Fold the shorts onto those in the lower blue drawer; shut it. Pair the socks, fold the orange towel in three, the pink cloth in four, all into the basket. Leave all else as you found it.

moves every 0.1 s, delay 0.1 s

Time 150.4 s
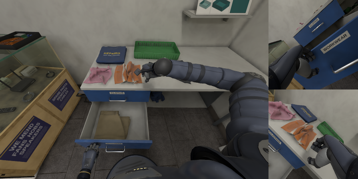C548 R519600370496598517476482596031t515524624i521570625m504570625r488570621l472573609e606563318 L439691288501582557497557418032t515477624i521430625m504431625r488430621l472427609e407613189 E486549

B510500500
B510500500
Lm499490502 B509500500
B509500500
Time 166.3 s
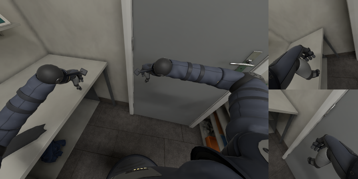C549 R519600370496598517476482596031t515524624i521570625m504570625r488570621l472573609e603564321 L422599355497599512523513404044t515483624i521424625m504423625r488423622l472421609e381587266 E486549

B517501571
R499499499 B518501575
B519501577
B520501580
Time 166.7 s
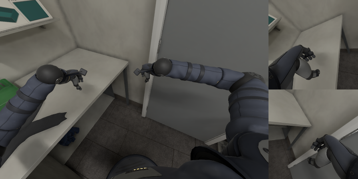C549 R518600370496598517476482596031t515524624i521570625m504570625r488570621l472573609e602564322 L422599355497599512523513404044t515483624i521424625m504423625r488423622l472421609e381587265 E486549

B521502582
R500500500 B521502582
B520502580
L500499499 B519502579
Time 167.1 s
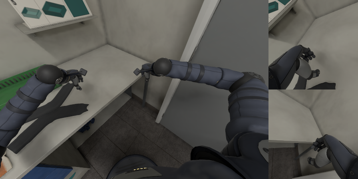C549 R519600370496598517476482596031t515524624i521570625m504570625r488570621l472573609e605564318 L422600355497599512523513404044t515483624i521424625m504423625r488423622l472421609e382587268 E486549

B519502577
B519501573
B518501569
B517501566
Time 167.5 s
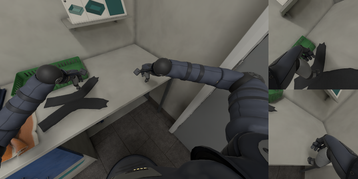C549 R519600370496598517476482596031t515524624i521570625m504570625r488570621l472573609e603564322 L422599355497599512523513404044t515483624i521424625m504423625r488423622l472421609e381587266 E486549

B515501562
B513501555
R501499499 B512501548
B511501541
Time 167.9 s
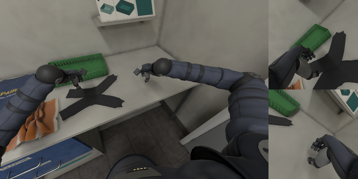C549 R519600370496598517476482596031t515524624i521570625m504570625r488570621l472573609e605564318 L422599355497599512523513404044t515483624i521424625m504423625r488423622l472421609e382587268 E486549

L502500500 B509501534
B507501527
R501500499 B505501519
L501499500 B502500511
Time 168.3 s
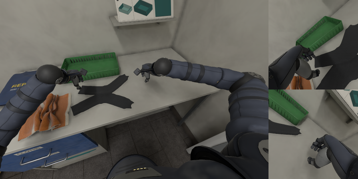C549 R519600370496598517476482596031t515524624i521570625m504570625r488570621l472573609e605563319 L423600355497599512523513404044t515483624i521424625m504423625r488423622l472421609e382587267 E486549

R502500499
hold
hold
hold
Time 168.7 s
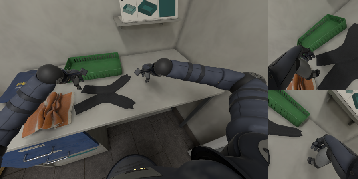C549 R519600370496598517477482596031t515524624i521570625m504570625r488570621l472573609e606564318 L423599356497599512523513404044t515483624i521424625m504423625r488423622l472421609e382587268 E486549

hold
E511500
E532500
E552500
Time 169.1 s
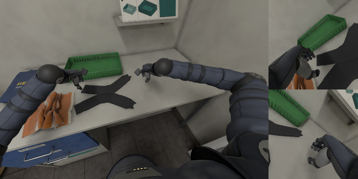C549 R525600369497598517481482597031t515524624i521570625m504570625r488570621l472573609e609564313 L428599359497599513518513403044t515483624i521424625m504423625r488423622l472421609e384587274 E488549

E556500
E541500
hold
hold
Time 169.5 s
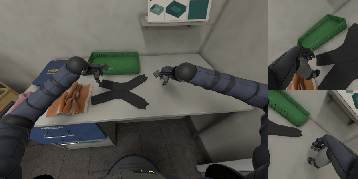C549 R551600361500598518500482598031t515524624i521570625m504570625r488570621l472573609e622564290 L453599371500599513499513401044t515483624i521424625m504423625r488423622l472421609e394587296 E500549

hold
hold
hold
hold
R497500506t500496500i500504500m500504500r500504500l500504500 L500500503t500498500i500502500m500503500r500502500l500502500
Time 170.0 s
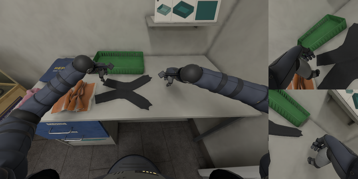C549 R552600361500598518501482598031t515524624i521570625m504570625r488570621l472573609e623564289 L455599371500599513498513401044t515483624i521424625m504423625r488423622l472421609e394587297 E500549

R493500513499499500500 L499501506500499500500t501494500i500503500m500502500
R489502520498499500500 L499503510499498500500t500498500i500501500m500502500
R486503525498498500500 L499504512t500493499i500504500m500502500
R485505528498498500500 L499506514499498500500t500501500i500499500m501500500
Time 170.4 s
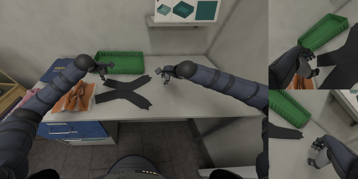C549 R546602371500599515499485599039t515520624i521574625m504574625r487574621l472577609e617565295 L454601376500599512500512401035t515477624i521428625m504427625r488425622l472423609e396587298 E500549

R484507529498498500500 L498508515499497500500t500502500i500499500
R483510530498498500500 L499510515499497500500m500499500
R484512530498498500500e477501519 L499512515498498500500
R485513529498497500500 L499515515498498500500
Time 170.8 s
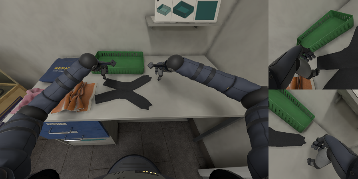C549 R540606382500599511496489599039t515520624i521574625m504574625r487574621l472577609e607566305 L454605382499600509504509400039t515480624i521426625m504426625r488425622l472423609e400588301 E500549

R486514528498497500500 L499516514499497500500
R486518527498497500500 L499518514499497500500
R486520526498497500500 L499520514498497499500
R488521526498497500500 L499522514498497500500
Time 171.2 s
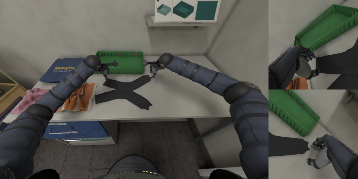C549 R533615396499600506490494599039t515520624i521574625m504574625r487574621l472577609e596568311 L453614389500600506509506401040t515480624i521426625m504426625r488425622l472423609e404590303 E500549

R489522525498497500500 L500522514498497500500
R491523521498498499500 L500523512498497500500
R493523516498498499500 L500523510499497500500
R495520511499498500500 L499520507499498500500
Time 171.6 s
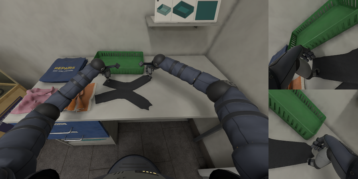C549 R530624404500600503487497599039t515520624i521574625m504574625r487574621l472577609e584572316 L453624393499600503513503401040t515480624i521426625m504426625r488425622l472423609e409592304 E500549

R496515507 L500514505
R498507504 L500507502500499500500
L500502500
hold
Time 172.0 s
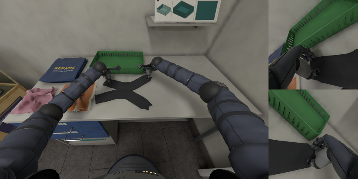C549 R529628406500600503486497599039t515520624i521574625m504574625r487574621l472577609e581574316 L453628395499600502514502401040t515480624i521426625m504426625r488425622l472423609e411593304 E500549

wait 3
L500500500
R500499499
hold
L501500500
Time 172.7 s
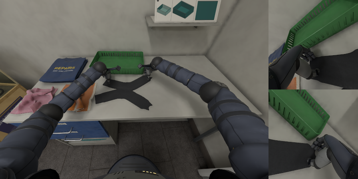C549 R529628406500600503486497599039t515520624i521574625m504574625r487574621l472577609e581574316 L453628395499600502514502401040t515480624i521426625m504426625r488425622l472423609e410593304 E500549

hold
L500500500
R500500500 L500501500
R500502500
R500503500 L500502500
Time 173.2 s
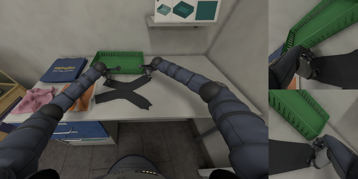C549 R529628406500600503486497599039t515520624i521574625m504574625r487574621l472577609e581574316 L453628395499600502514502401040t515480624i521426625m504426625r488425622l472423609e411593304 E500549

R500503500 L500502500
R500503500 L500502499
R500503500 L500503499
R500503500 L500503500
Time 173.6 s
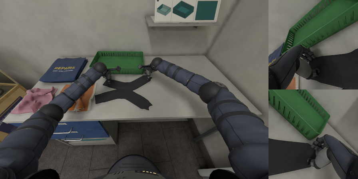C549 R529629406500600503486497599039t515520624i521574625m504574625r487574621l472577609e581574316 L453629395499600502514502401040t515480624i521426625m504426625r488425622l472423609e411594304 E500549

R500503500
R500503500 L500501500
R500504500 L500502500
L500503500
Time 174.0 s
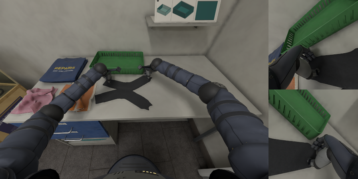C548 R529630406500600503486497599039t515520624i521574625m504574625r487574621l472577609e581575316 L453630395499600503514503401039t515480624i521426625m504426625r488425622l472423609e411594304 E500549

Rt501500501
hold
Rt501499501
Lt500501501
Rt501505500i500496500m500495500r500495500l500494500 Lt500496500i500505500m500505500r500505500l500506500
R500503500 L500503501
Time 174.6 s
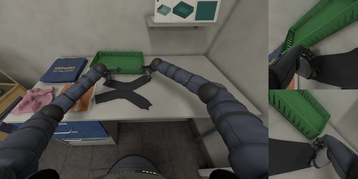C548 R529630407500600503486497599038t515520625i521573625m504573625r487573621l472575609e580575317 L453630395499600502514502401037t515479624i521427625m504427625r488426622l472425609e411594304 E500549

Rt500506500i500496500m500495500r500495500l500494500 L500504501t500495500i500505500m500505500r500505500l501506500
Rt500506500i500496500m500495500r500495500l500495500 Li500505500m500505500r500506500l501505500
Rt500506500i500496500m500495500r500495500l500495500 L499504501t500496500i500505500m500505500r500506500l500505500
Rt500506500i500496500m500495500r500495500l501495500 Lt500495500i500505500m500505500r500506500l500505500
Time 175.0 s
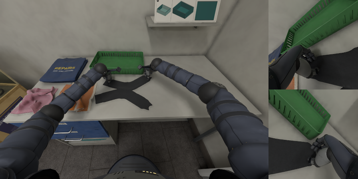C548 R529630406500600503486497599024t515527625i521567625m504565625r487565621l472567609e580575317 L454630395500600502514502401026t514476624i521435625m504434625r488435622l472433609e411594304 E500549

Rt500506499i500495500m500495500r500495500l501495500 Li500505500m500505500r500506500l500505500
Rt500506499i500495500m500495500r500495500l500496500 Lt501495500i500505500m500505500r500506500l500505500
Rt500505500i500495500m500495500r500495500l500496500 Lt501494500i500505500m500505500r500506500l500505500
R501502500t500504500i500495500m500495500r500495500l500496500 Lt501494500i500505500m500505500r500506500l500505500
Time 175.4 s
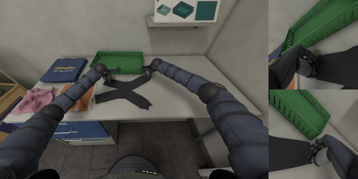C548 R529630406500600503486497599013t515532624i521561625m504559625r487560621l472562609e580575317 L453630395500600502514502401017t515472625i521440625m504440625r488442622l472439609e411594304 E500549

Rt500504500i500495500m500495500r500495500l500496500 Lt500494500i500505500m500505500r500506500l500505500
R500503501t500505500i500495500m500495500r500495500l500496500 Lt500494500i500505500m500505500r500506500l500505500
Rt500505500i500495500m500494500r500495500l500496500 Lt500493500i500506500m500505500r500506499l500505500
R500503501t500506500i500494500m500494500r500495500l500496500 Lt501493500i500506500m500505500r500506499l500505500
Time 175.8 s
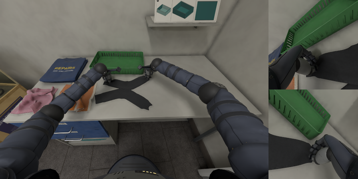C548 R529630406500600503486497599003t515536625i521555626m504553626r487553622l472556609e581575317 L454630395500600503514503401005t514466625i521446626m504446626r488449622l472446609e411594304 E500549

Rt500506500i500494500m500494500r500495500l500495500 Lt501493500i500506499m500505500l500505500
Rt500507500i500494499m500495500r500495500l500495500 Lt501495499i500506498m500506499r500502500
Rt500508499i500494498m500496499l500495500 Lt501491498i499506498m500503499
Rt500509497m501496498 Lt502484495i498509497m501504498l501501500
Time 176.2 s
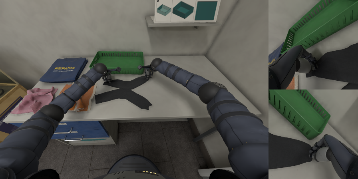C548 R529630406500600503486497599000t515540626i521549625m503549627r487547622l472550609e581575317 L454630395500600503514503401000t514465626i522449626m504450626r488453621l472450609e411594304 E500549

Rt501515495i499494498m501494497 Lt502477492i498512495m501505497
Rt501520491i499491496m501493496 Lt503476492i499513495
Rt501520492i499489496 Li499513495
Rt502519492 Lm500506497
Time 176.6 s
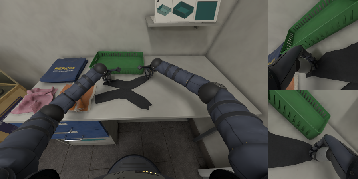C548 R529630406500600503486497599000t514544624i522550626m504546625r487547622l472549609e581575317 L453630395499600503514503401000t515464626i523449626m504449626r488453621l473451609e411594304 E500549

Lm500507497
R500503501
R500504501 L499504500i497513495
Lt502476491
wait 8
R500499499500500500500 L499499500501500500500
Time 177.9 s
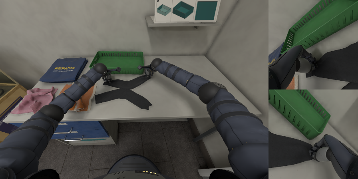C548 R529630407499600503486497599000t514544624i522550626m504545624r487547622l472549609e581575317 L453630395500600503514503401000t514464626i522449626m504449626r488453621l473451609e411594304 E500549

R500494497502500500500 L499493499502500500500
R499486495504500500500 L499486497504500501500
R499479493505500501500 L498480495505501501500
R498476491505501501500 L497477494505501501500
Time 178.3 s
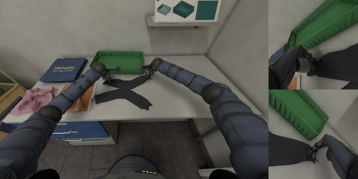C549 R528624404499600508486492599000t515544624i522550626m504545624r487547622l472549609e585574315 L453624394499600508514508401000t514464626i522449626m503449626r488453621l473451609e408594302 E500549

R498476490505501501500 L497476494506501501500
R497476490506501501500 L497476494507502501500
R497477489507502501500 L496476493506502501500
R496477488507502501500 L495477492506502500500
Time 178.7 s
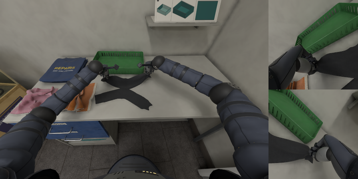C549 R527614400498598518489482598000t515544624i522550626m504545624r487547622l472549609e591572313 L451614391498598518511518402000t514464626i522449626m503449626r488453621l473451609e403592300 E500549

R495478487506502501500e510493497 L495478491507503500500
R494479485506503500500 L494480490507503501500
R493481482507504500500 L493481490507503501500
R493486479508504501500 L492486488507504500500
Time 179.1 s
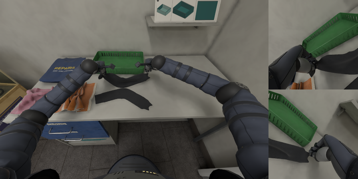C549 R525604394498596528493472596000t515544624i522550626m504545624r487547622l472549609e595570311 L449604388498596528507528404000t514464626i522449626m503449626r488453621l473451609e397591296 E500549

R493490477507504501500 L492490486507504500500e480497483
R493493477506504500500 L492493486507504500500
R494496479505504500500t500499500i499500499m500506501r500504500l501504500 L493495488506504500500
R495499483504503500500 L495498490504503500500
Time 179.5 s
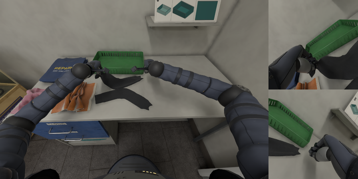C549 R522600384500593538499462593000t515544624i522551626m504546624r487548622l472549609e596573310 L445601382500592538501538408000t514464626i522449626m503449626r488453621l473451609e389591289 E500549

R497500488503502500500t500503499i499497499m500504501 L497500493502502500500
R498500493t500506498i499495498m500501500 L498500497
Rt501505499i500496499 L499500499
hold
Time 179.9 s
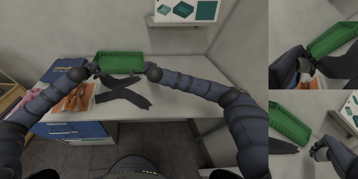C549 R520600381500591541501459591000t515543624i521552626m504550625r487551622l473553609e596574310 L444600380501592540499540408000t514464626i522449626m503449626r488453621l473451609e387590286 E500549

Rt501504499
Rt500503499i500497499
hold
hold
Ri499497499
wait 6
Ri500497499
hold
hold
hold
hold
R495503503497499500500t500501499i500499500m500501501r500502500l499502501
R490506507494498499500t500490500i501509501m500510501r500509501l498510502
R484509510492498499500t500476501i501524502m500520502r500519501l498519502e483495510
